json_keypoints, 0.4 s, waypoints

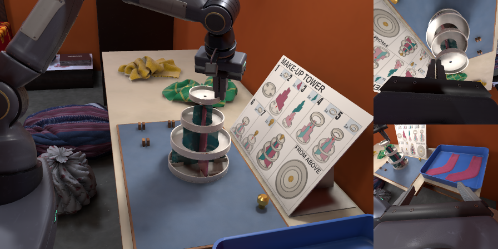R 354 -364 274, 66 54 -52, 58 -81 -11, 110. L 567 245 242, 16 28 -95, -86 50 0, 3. Camera 348 -528 600, 15 86 -49, 99 -15 5
{"right": {"points": [274.3, -429.3, 336.7, 316.0, -311.7, 281.6, 391.1, -416.8, 267.3]}, "left": {"points": [547.0, 211.4, 355.5, 556.6, 251.2, 242.1, 576.5, 239.6, 242.1]}}

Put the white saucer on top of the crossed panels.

{"right": {"points": [274.6, -429.2, 336.4, 316.3, -311.6, 281.3, 391.4, -416.7, 267.1]}, "left": {"points": [546.6, 211.3, 345.2, 557.1, 250.4, 231.8, 574.6, 240.5, 231.7]}}
